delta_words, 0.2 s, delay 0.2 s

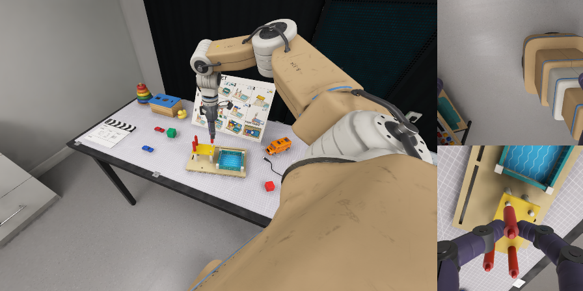R -28 466 532, 1 100 -5, 19 -5 -98, 6, tips 0 -11 145, 0 12 146. L -522 243 -107, 0 100 0, 64 0 77, 126, tips 0 75 146, 0 -74 147. Base. Head -50 45. Camera 1378, 0 71 71, 100 0 0

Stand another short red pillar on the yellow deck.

R left 1 down 13 tipaway 0 close 6t500529482i500456466 L right 0 tipaway 0 B500500500 E501500
